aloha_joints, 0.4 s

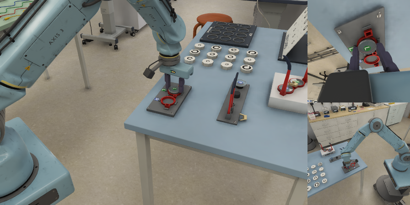R joints 20 46 25 96 -40 51 -10, 606 -39 32, 0 0 -100, 24 -97 0, 38. Torso joints 490. Base. Camera 35 -595 534, 54 61 -58, 73 -69 -4
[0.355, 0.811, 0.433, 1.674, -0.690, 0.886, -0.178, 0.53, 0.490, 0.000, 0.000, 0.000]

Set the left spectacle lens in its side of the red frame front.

[0.352, 0.822, 0.427, 1.673, -0.691, 0.874, -0.173, 0.67, 0.490, 0.000, 0.000, 0.000]
